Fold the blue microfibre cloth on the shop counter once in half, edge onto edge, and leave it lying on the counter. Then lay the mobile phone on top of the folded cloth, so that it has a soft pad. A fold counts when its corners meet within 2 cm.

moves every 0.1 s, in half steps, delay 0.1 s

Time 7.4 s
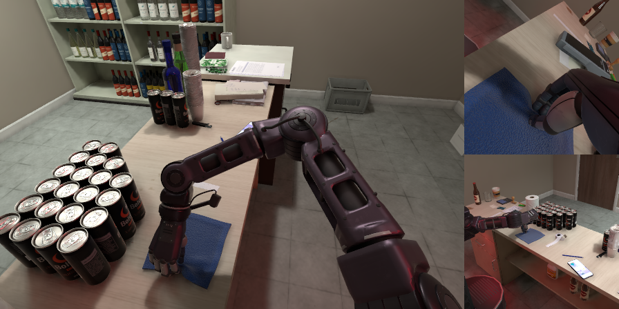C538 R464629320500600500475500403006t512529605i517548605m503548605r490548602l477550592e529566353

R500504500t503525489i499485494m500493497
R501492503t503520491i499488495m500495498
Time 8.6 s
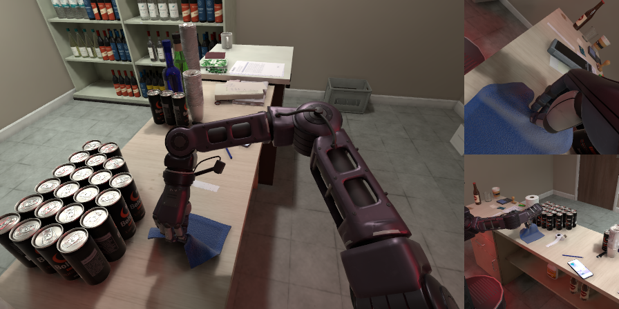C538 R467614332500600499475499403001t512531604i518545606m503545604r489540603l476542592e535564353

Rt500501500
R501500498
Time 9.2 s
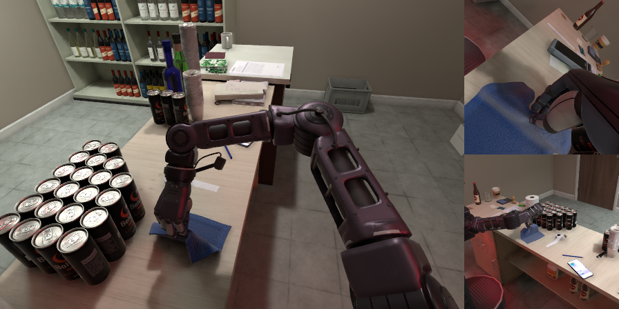C538 R467614332500600500475500403002t512530604i518545605m503546606r489539603l476541592e536564353

hold
hold
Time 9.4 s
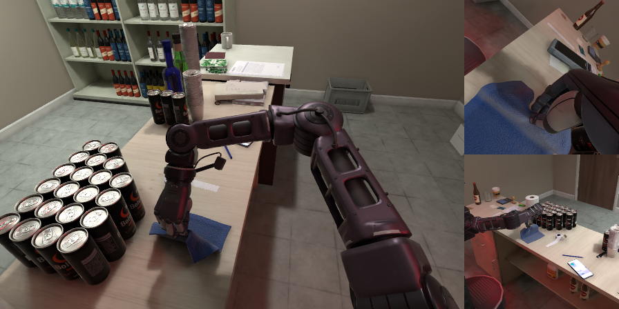C538 R467614332500600500475500403002t512530604i518545605m503546606r489539603l476541592e536564353

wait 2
R502500501
R504508508502502501500t500501500
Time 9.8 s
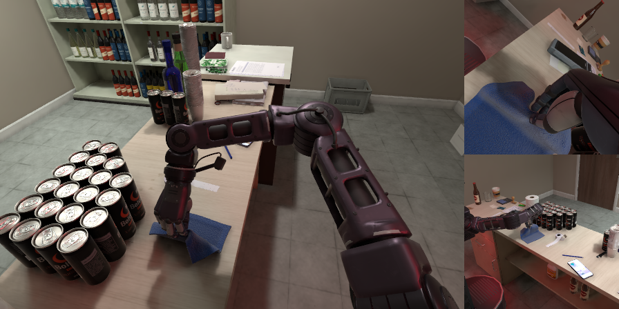C538 R467614332500600500475500403002t512530604i518545605m503546606r489539603l476541592e536564353

R509518518502504501500
R512526525500508500500
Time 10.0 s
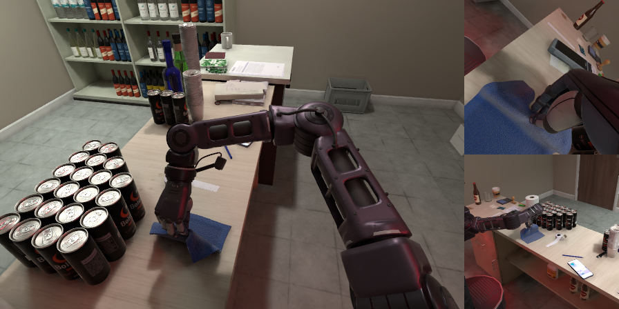C538 R468615334500600500474500403002t512530605i518545605m503546606r489539603l476541592e537565354

R513530530500508500500
R510528525500506500500i500498500
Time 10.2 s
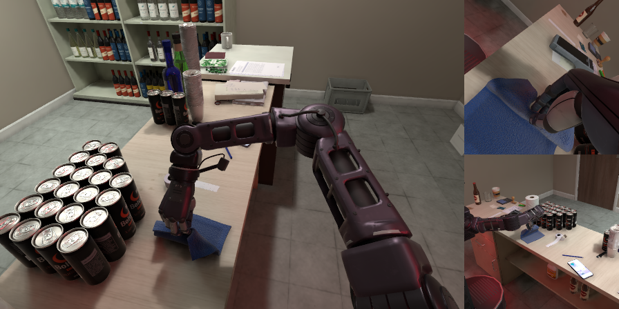C538 R469617336500600500472500404002t512530605i518545605m503546606r489539603l476541592e537566354

R509526518500504500500
R506522513
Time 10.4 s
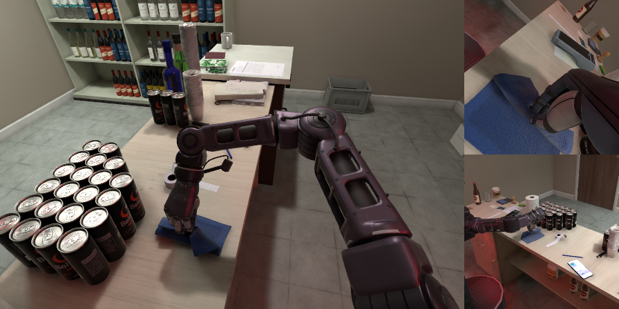C538 R470621339500600500470500405002t512530605i518545605m503546606r489539603l476541592e539568355

R503520510t501502500m500499500r500499500l501499500
hold
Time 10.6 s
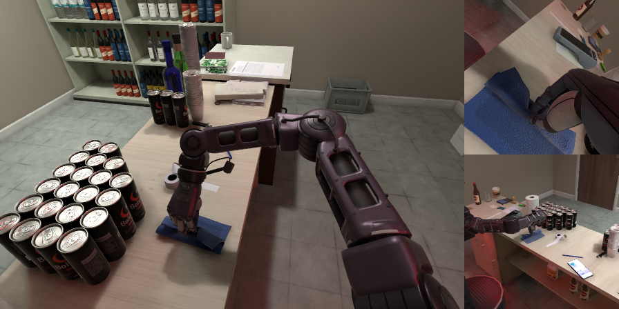C538 R470623341500600500469500405003t512530605i518544606m503546606r489539603l476541592e539569355

Rt501503499
Ri500498499m500499499
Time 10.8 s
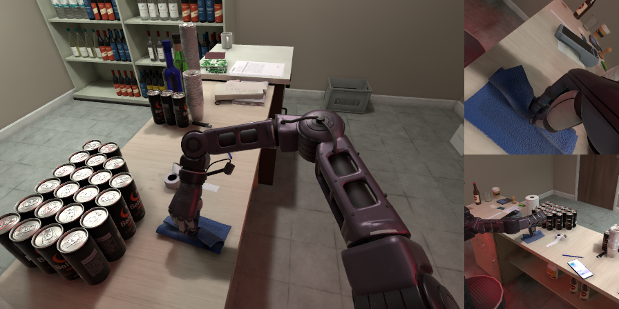C538 R470625342500600500469500405002t512530605i518544606m503545606r489539603l477540592e539569355

hold
R501500498
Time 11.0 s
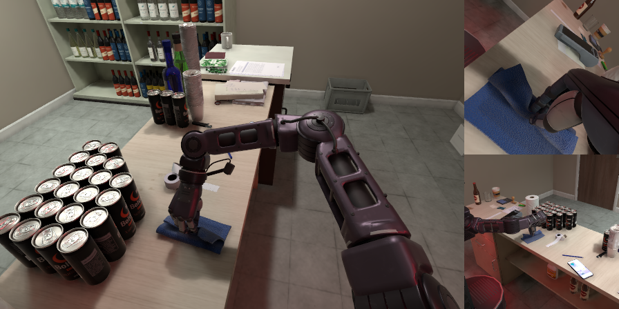C538 R470625342500600500469500405002t512530605i518544606m503545605r489538603l477540592e539569355

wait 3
Rt500501500i500501501m500502501r500504500l499504500
Rt500496500i500507501m500507501r500508500l497513501
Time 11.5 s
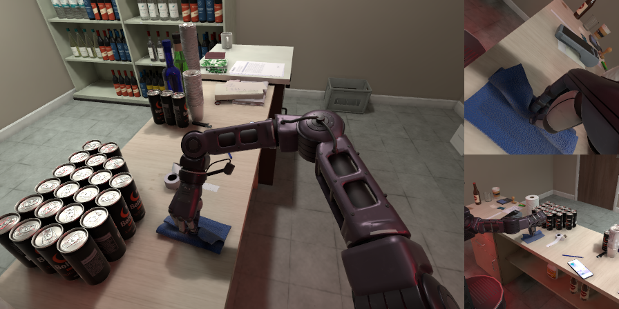C538 R470625342500600500469500405002t512530605i518544606m503545605r489539603l477540592e539569355

Rt500494500i500512501m500510500r499515500l499516500
Rt500494500i499505498r500511500l500511500
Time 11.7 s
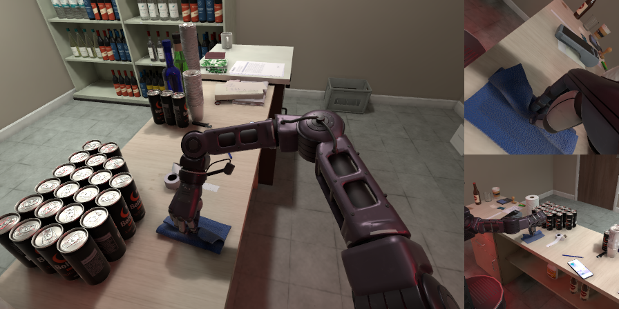C538 R470625342500600500469500405005t512530605i518547607m503547606r489542602l476544592e539569355

Ri500507499r500507499l501506499
Ri500504498r501505500l501503500
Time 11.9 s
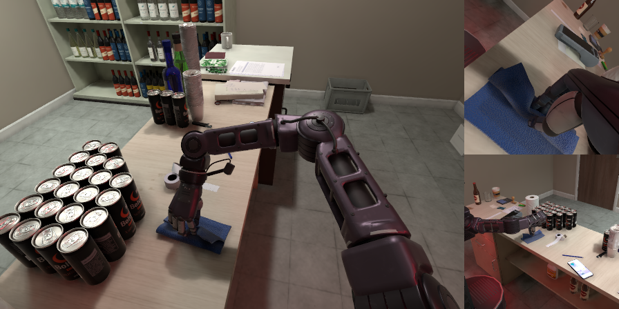C538 R470625342500600500469500405015t512525605i517551607m503554605r489552602l476555592e539569355

Rl501502500
Rr500502500
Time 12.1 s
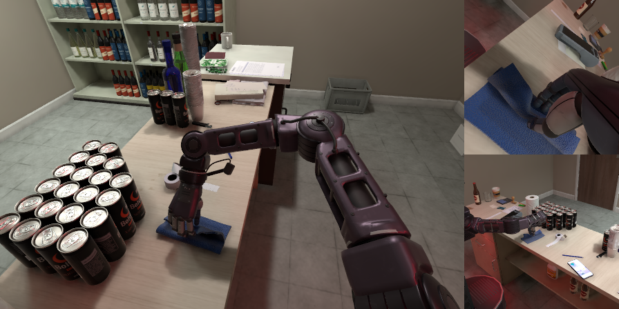C538 R470625342500600500469500405018t512524605i518554606m503555605r489554602l476556592e539569355

hold
R501496498t500495500i500505500m500505500r500505500l500505500
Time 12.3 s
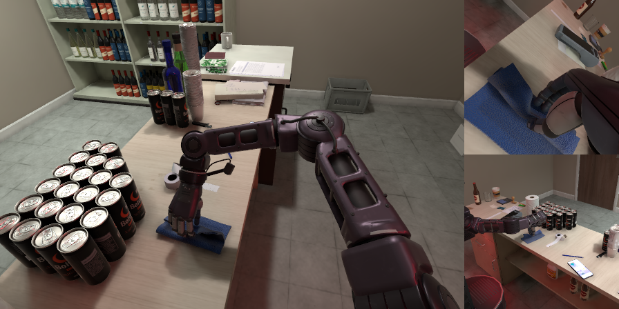C538 R470625342500600500469500405019t512524605i518555606m503555605r490556602l477557592e539569355

R502484501t500483500i500517500m500513501r500513500l499517500
R501470503t500472500i500527500m500526501r500527500l499521498
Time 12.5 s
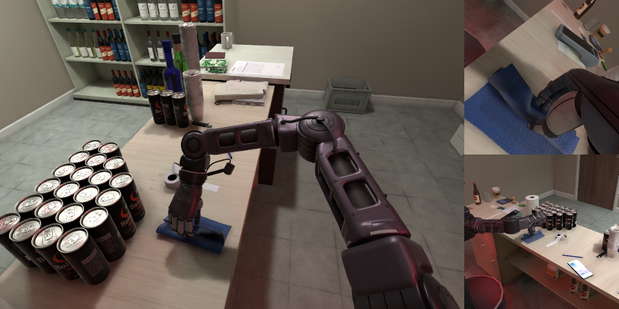C538 R471625342500600500469500405021t512523605i518556606m503556605r490557602l477558592e539569355

R502452505500502500500t501473499i500528498m501525501r500529500l500520495
R505442510501506498500t500481498m501520500l501514494
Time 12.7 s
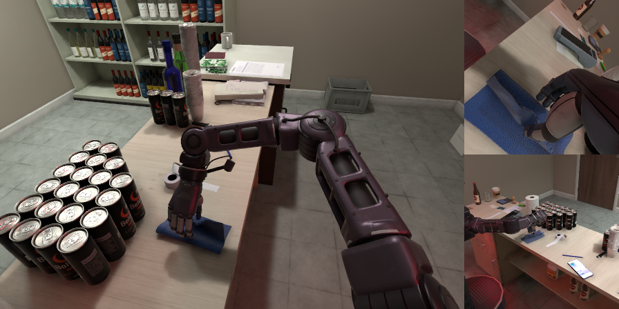C538 R471622342500600500469500405049t512508606i518571606m503568606r490569603l476572592e540569355

R508446520500514500500t500491498m500511498l500510495
R510460527500520500500
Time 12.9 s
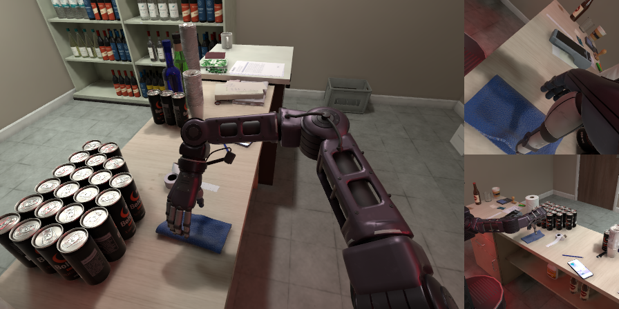C538 R471614344500600500466500406081t513492604i518588604m504586607r490589603l476584587e542567355

R512474534500528500500
R511482536501532498500m500501500
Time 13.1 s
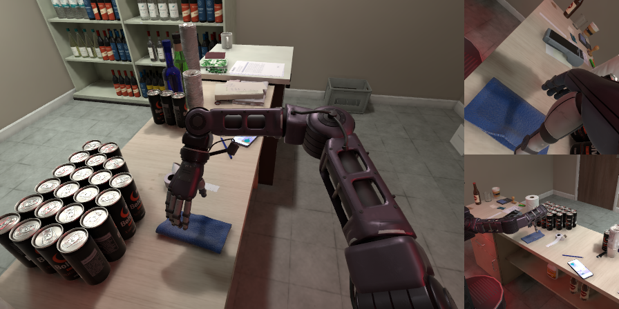C538 R472611346500600500461500408081t512490603i518589604m503589605r490590602l476587586e543567355

R511484536500534500500l501499500
R513484536502534501500
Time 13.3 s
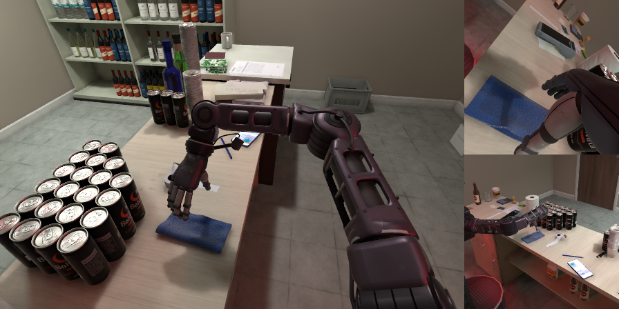C538 R473609351500600500447500415081t512489603i518589604m503590605r490590602l476588586e547569356

R513486536502534501500l500501500
R513486536500534500500l500501500
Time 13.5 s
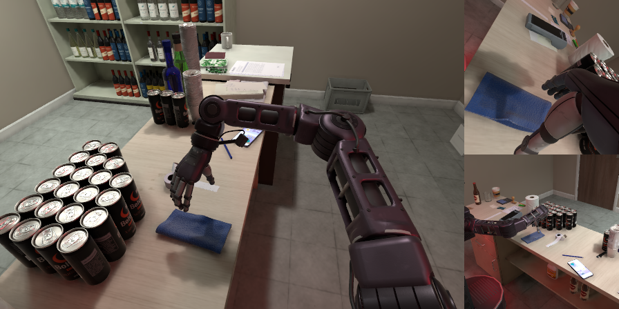C538 R474608354500600500440500420081t512489603i518589604m503590605r490590602l477587586e549570356

R510486533500530500500
R509488529500526500500
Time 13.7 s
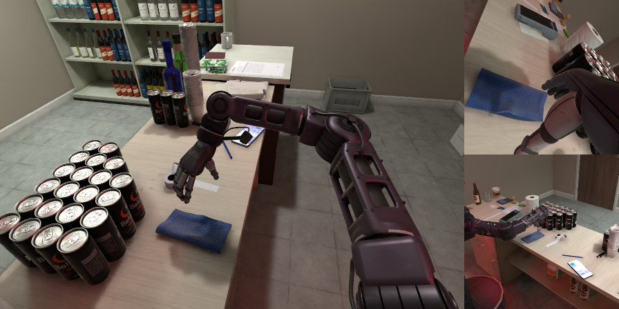C538 R476606358500600500430500429081t512489603i518589604m503590605r490590602l476588585e552572356

R506490519501518498500
R504494512501512498500
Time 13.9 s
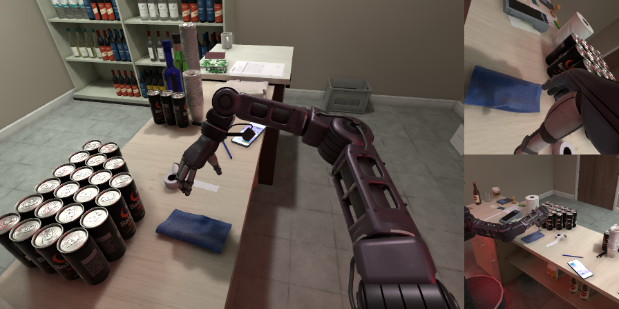C538 R477605362500600500422500437081t512489603i518589604m503590605r490590602l477588586e554574356

hold
hold
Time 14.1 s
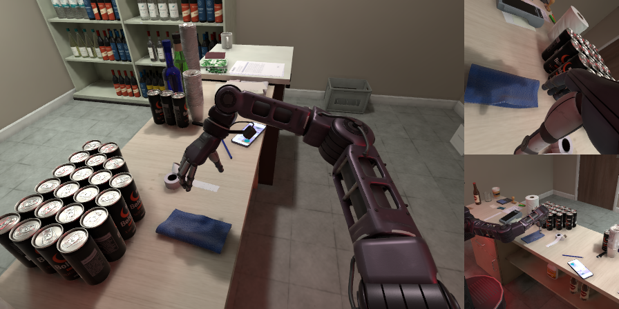C538 R477604364500600500420500440081t512489603i518589604m503590605r490590602l477588586e554574356

hold
R504498508502506501500
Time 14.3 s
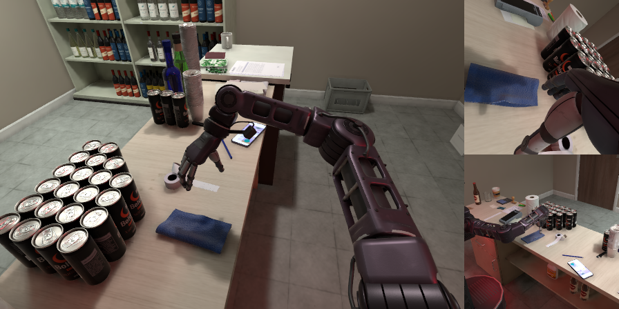C538 R477605364500600500420500440081t512489603i518589604m503590605r490590602l477588586e554574356

R509496522503512503500
R515496541505520504500
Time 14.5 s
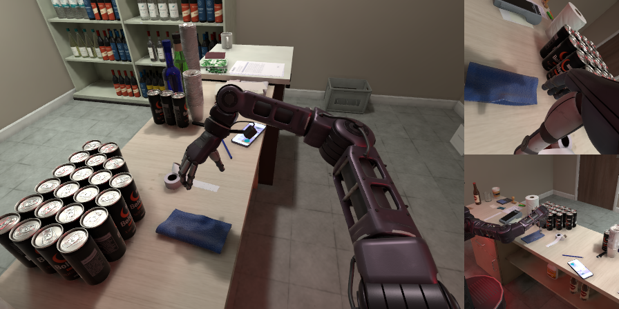C538 R478604366499600501417500443081t512489603i518589604m503590605r490590602l477588586e555576356

R521496556507526505500
R524496565509530505500
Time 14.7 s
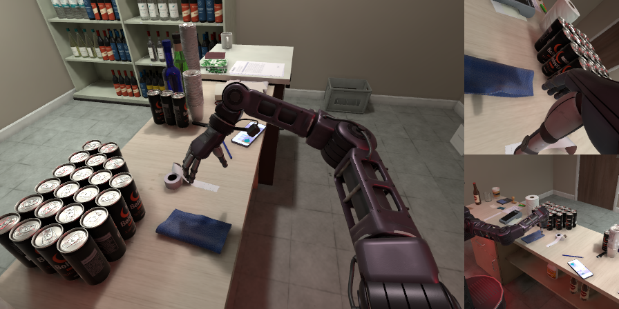C538 R480604372498600503413500451081t512489603i518589604m503590605r490590602l477588586e557578357

R526498571509532505500
R528500573509534503500
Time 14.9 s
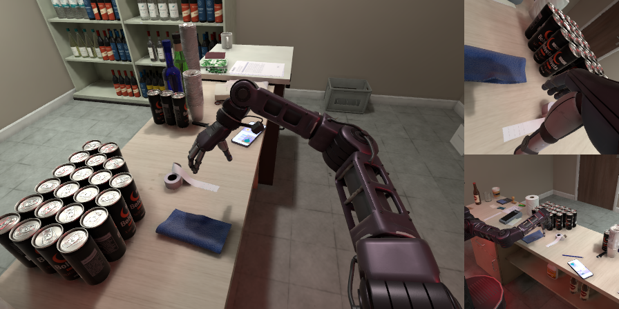C538 R482604378497600505409499459081t512489603i518589604m503590605r490590602l477588586e557580357

R529502576510536501500
R527502575510536501500
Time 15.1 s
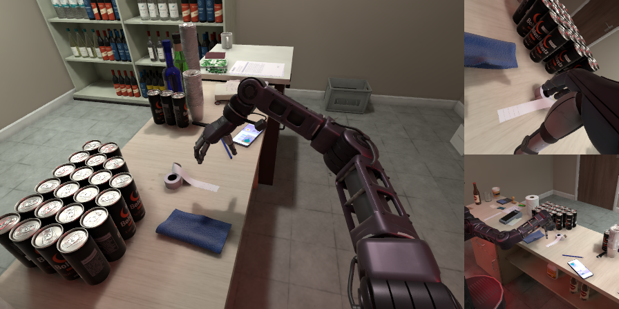C538 R485604386496600509404499471081t512489603i518589604m503590605r490590602l477588586e559583356

R525504574512536502500
R525508574512534502500
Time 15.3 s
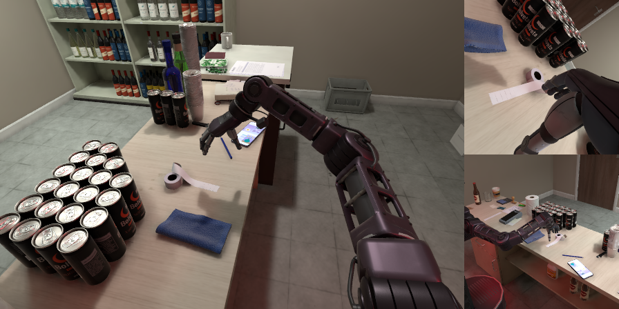C538 R487604394497599512401499484081t512489603i518589604m503590605r490590602l477588586e559584356

R527510575510536501500
R527512575511536500500
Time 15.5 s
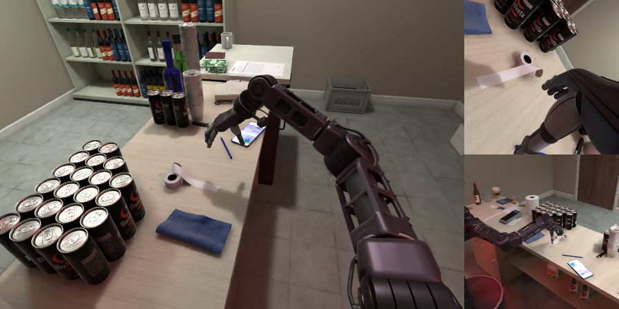C538 R491606405498599517400498500081t512489603i518589604m503590605r490590602l477588586e559585356

R525514574513536498500
R525518574513534498500
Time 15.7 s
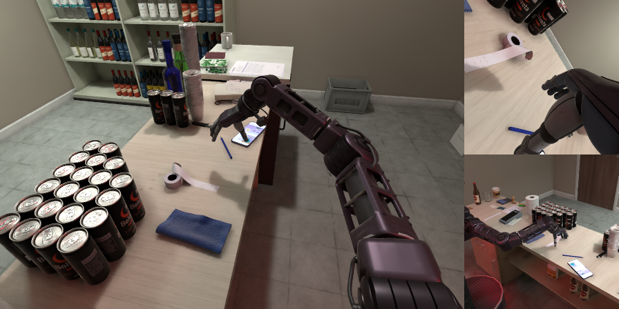C538 R493607411500598520400498510081t512489603i518589604m503590605r490590602l477588586e559584356

R524522576511534498500
R524522576510534497500
